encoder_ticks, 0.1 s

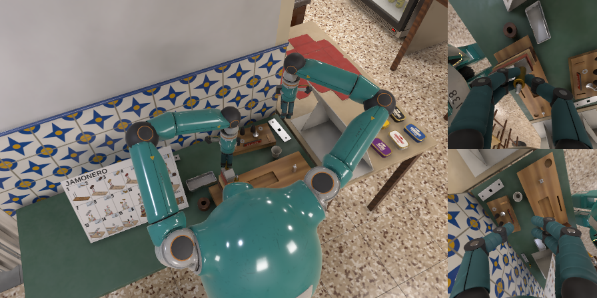R joints 112 91 -83 109 -66 96 65, 393 -329 347, 1 1 -100, -92 38 0, 28, tips 0 -23 145, 12 22 146, -12 22 146. L joints 124 29 -91 101 -61 77 60, 327 -54 258, -5 7 -100, 87 -49 -8, 6, tips 0 11 144, 12 -11 146, -12 -12 146. Torso joints 482. Base. Camera -308 235 1336, 52 -23 -82, -41 -91 -1
3319,3083,1099,3288,1295,3135,2785,28,0,-23,145,12,22,146,-12,22,146,3463,2380,1010,3193,1357,2921,2735,6,0,11,144,12,-11,146,-12,-12,146,482,0,0,2048

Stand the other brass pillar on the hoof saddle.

3321,3084,1100,3289,1296,3136,2786,28,0,-23,145,12,22,146,-12,22,146,3453,2375,998,3202,1341,2904,2743,0,0,4,141,12,-7,144,-12,-6,143,482,0,0,2048
